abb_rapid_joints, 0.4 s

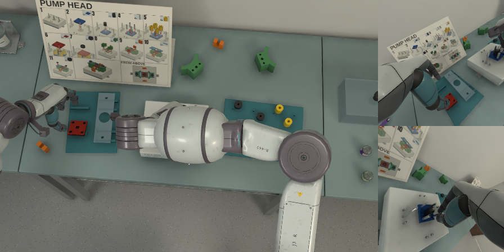R joints 150 7 -107 101 85 -110 121, 679 74 119, -7 -27 -96, 77 -62 12, 0, tips 21 46 153, 25 68 155, 9 56 79. L joints -14 99 61 110 100 -60 18, 683 413 160, -5 -20 -98, -97 24 0, 43, tips 21 -15 153, 21 -101 154, 8 -55 93. Torso joints 292. Base. Camera 250 21 1437, 32 2 -95, 8 -100 1
T_ROB_R: MoveAbsJ [150.4,6.6,-107.0,100.8,84.8,-109.8,120.7], vmax, fine, tool0;
T_ROB_R: g_MoveTo 0.0;
T_ROB_R: Set_thumb [21.0,45.8,152.7];
T_ROB_R: Set_index [24.6,68.2,154.9];
T_ROB_R: Set_middle [9.0,56.0,78.8];
T_ROB_L: MoveAbsJ [-13.9,98.5,60.9,110.5,99.9,-59.7,18.1], vmax, fine, tool0;
T_ROB_L: g_MoveTo 42.9;
T_ROB_L: Set_thumb [21.3,-14.6,153.2];
T_ROB_L: Set_index [21.3,-101.0,154.4];
T_ROB_L: Set_middle [8.4,-54.7,93.0];
Set_torso [292.1];
Set_base [0.0,0.0,0.0];

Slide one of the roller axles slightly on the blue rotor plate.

T_ROB_R: MoveAbsJ [150.1,6.6,-107.3,100.7,84.4,-109.7,120.9], vmax, fine, tool0;
T_ROB_R: Set_thumb [22.9,58.5,148.8];
T_ROB_R: Set_index [26.9,54.2,149.9];
T_ROB_R: Set_middle [9.0,56.0,78.7];
T_ROB_L: g_MoveTo 43.1;
T_ROB_L: Set_thumb [21.3,-14.2,153.2];
T_ROB_L: Set_index [21.3,-100.7,154.4];
T_ROB_L: Set_middle [8.5,-54.7,93.1];
Set_base [0.0,0.1,0.0];
